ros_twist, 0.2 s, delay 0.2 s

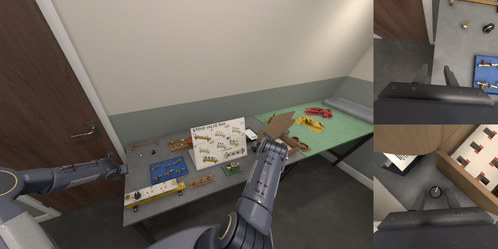R 470 -769 21, 32 -31 -89, -69 -73 0, 48. L 565 202 95, 42 0 -91, 0 -100 0, 42. Base. Head -20 39. Camera 54 -31 799, 73 -27 -63, -34 -94 0

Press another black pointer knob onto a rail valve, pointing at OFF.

right_twist: {linear: {x: -0.001, y: -0.003, z: 0.002}, angular: {x: 0.00, y: 0.00, z: 0.00}}
right_gripper: {position: 0.008}
left_twist: {linear: {x: 0.000, y: 0.000, z: 0.000}, angular: {x: 0.00, y: 0.00, z: 0.00}}
left_gripper: {position: 0.042}
cmd_vel: {linear: {x: 0.000, y: 0.000}, angular: {z: 0.00}}
head: {pan: 0.00, tilt: 0.00}
